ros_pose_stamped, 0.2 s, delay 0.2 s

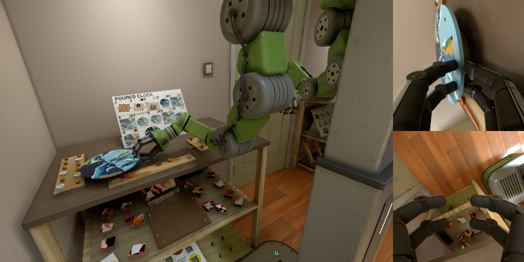R 369 -415 925, 0 0 -100, -86 51 0, 30, tips 18 -23 131, 18 23 131, -18 23 131, -18 -23 131. L 464 428 882, 7 92 -39, -2 -39 -92, 1, tips 18 9 146, 18 -8 146, -18 -8 145, -18 9 146. Base. Camera -230 537 1211, 81 -47 -34, -51 -86 -5
right_pose: {position: {x: 0.3687, y: -0.4154, z: 0.9250}, orientation: {x: -0.496, y: 0.868, z: 0.000, w: 0.002}}
right_gripper: {position: 0.0299}
right_thumb: {thumb_x: 0.0184, thumb_y: -0.0229, thumb_z: 0.1307}
right_index: {index_x: 0.0184, index_y: 0.0230, index_z: 0.1305}
right_middle: {middle_x: -0.0184, middle_y: 0.0229, middle_z: 0.1305}
right_ring: {ring_x: -0.0184, ring_y: -0.0228, ring_z: 0.1307}
left_pose: {position: {x: 0.4644, y: 0.4282, z: 0.8821}, orientation: {x: -0.834, y: 0.029, z: -0.022, w: 0.551}}
left_gripper: {position: 0.0007}
left_thumb: {thumb_x: 0.0184, thumb_y: 0.0089, thumb_z: 0.1458}
left_index: {index_x: 0.0184, index_y: -0.0078, index_z: 0.1458}
left_middle: {middle_x: -0.0184, middle_y: -0.0079, middle_z: 0.1453}
left_ring: {ring_x: -0.0184, ring_y: 0.0088, ring_z: 0.1457}
base: {forward: 0.0000, left: 0.0000, turn_left: 0.000}

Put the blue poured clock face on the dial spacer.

right_pose: {position: {x: 0.3687, y: -0.4156, z: 0.9249}, orientation: {x: -0.496, y: 0.868, z: 0.000, w: 0.001}}
right_thumb: {thumb_x: 0.0184, thumb_y: -0.0228, thumb_z: 0.1307}
right_index: {index_x: 0.0184, index_y: 0.0231, index_z: 0.1302}
right_middle: {middle_x: -0.0184, middle_y: 0.0230, middle_z: 0.1303}
right_ring: {ring_x: -0.0184, ring_y: -0.0223, ring_z: 0.1309}
left_pose: {position: {x: 0.4643, y: 0.4280, z: 0.8964}, orientation: {x: -0.798, y: 0.030, z: -0.021, w: 0.602}}
left_gripper: {position: 0.0000}
left_thumb: {thumb_x: 0.0184, thumb_y: -0.0229, thumb_z: 0.1243}
left_index: {index_x: 0.0184, index_y: 0.0359, index_z: 0.1101}
left_middle: {middle_x: -0.0184, middle_y: 0.0348, middle_z: 0.1107}
left_ring: {ring_x: -0.0184, ring_y: -0.0354, ring_z: 0.1106}
